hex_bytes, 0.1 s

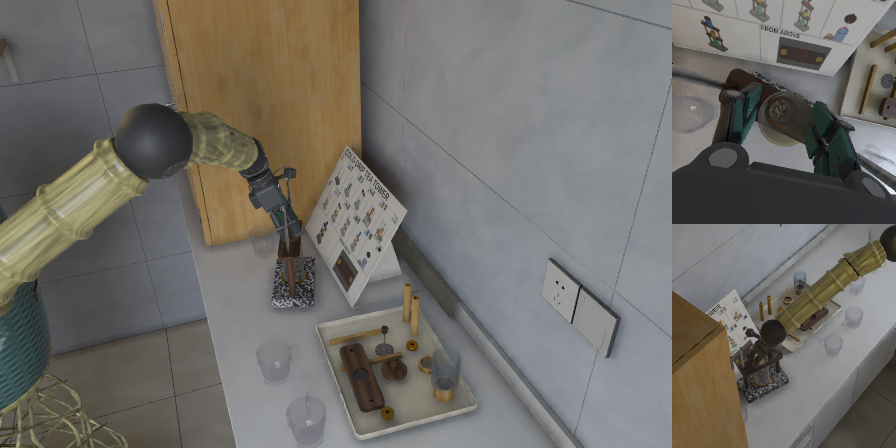R -155 797 1263, 35 93 8, 22 0 -98, 66. Camera 1775, -2 53 85, 100 4 0

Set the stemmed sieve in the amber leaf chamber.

7FE8067148008008006A2
